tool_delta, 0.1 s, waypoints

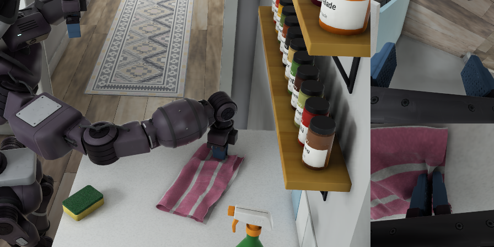R 114 976 1176, 2 100 2, 40 -3 92, 6. L -359 721 1512, 0 100 0, -20 0 98, 94. Camera 990, 0 59 81, 100 -1 0

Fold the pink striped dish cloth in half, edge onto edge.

R500493501500500500499 L500500500
